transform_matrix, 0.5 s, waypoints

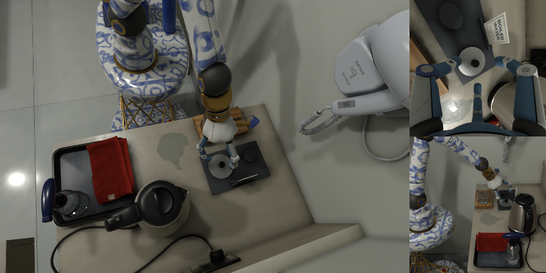R 519 191 78, 48 13 -86, 65 -72 25, 68, tips 0 -42 147, 36 21 147, -37 21 147. Base. Camera 659 7 673, -33 23 -92, 26 96 14
matrix: 0.588 0.647 0.485 0.519 0.682 -0.719 0.133 0.191 0.435 0.252 -0.865 0.078; gripper: 0.068; thumb: 0.000 -0.042 0.147; index: 0.036 0.021 0.147; middle: -0.037 0.021 0.147
base: 0.000 0.000 0.000

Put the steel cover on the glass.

matrix: 0.588 0.647 0.485 0.533 0.682 -0.720 0.133 0.193 0.435 0.252 -0.864 0.054; gripper: 0.028; thumb: 0.000 -0.020 0.147; index: 0.017 0.011 0.147; middle: -0.019 0.011 0.147
